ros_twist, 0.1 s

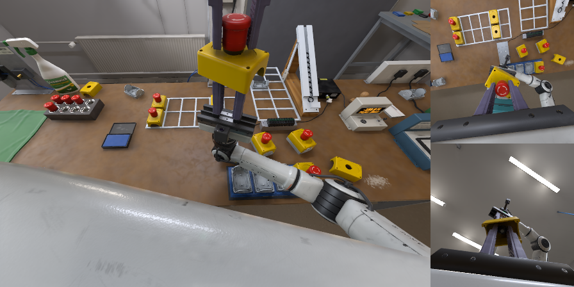R 364 38 427, 1 1 100, 14 99 -1, 26. L 363 39 461, -2 0 -100, 24 -97 0, 35. Base. Head 13 57. Camera 138 15 546, 53 12 -84, 22 -98 0

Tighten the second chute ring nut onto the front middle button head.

right_twist: {linear: {x: -0.008, y: 0.002, z: 0.000}, angular: {x: 0.07, y: 0.09, z: 2.06}}
right_gripper: {position: 0.015}
left_twist: {linear: {x: -0.008, y: -0.001, z: -0.003}, angular: {x: -0.03, y: -0.07, z: -2.03}}
left_gripper: {position: 0.025}
cmd_vel: {linear: {x: 0.000, y: 0.000}, angular: {z: 0.00}}
head: {pan: 0.00, tilt: 0.00}
